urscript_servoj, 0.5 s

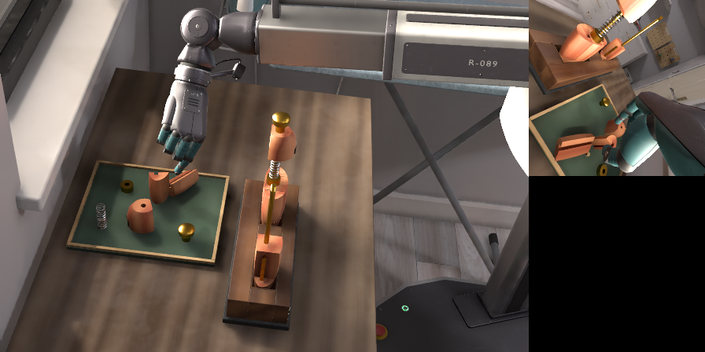R joints 26 83 193 41 -82 -121, 711 -193 108, 32 -4 -95, 14 99 0, 22, tips 15 19 122, 15 76 123, 7 36 87, -8 31 79, -18 33 70. Torso joints 710. Base. Camera 930 810 1053, -26 -68 -69, -96 28 9
servoj([0.4613, 1.4404, 0.193, 0.7219, -1.4235, -2.1105])
rq_move(195)
set_thumb([0.015, 0.019, 0.122])
set_index([0.015, 0.076, 0.123])
set_middle([0.007, 0.036, 0.087])
set_ring([-0.008, 0.031, 0.079])
set_little([-0.018, 0.033, 0.070])
set_torso([0.710])
set_base([0.000, 0.000, 0.0000])

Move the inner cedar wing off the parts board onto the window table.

servoj([0.4242, 1.4368, 0.256, 0.6769, -1.5457, -2.1420])
set_ring([-0.008, 0.031, 0.078])
set_little([-0.018, 0.033, 0.071])
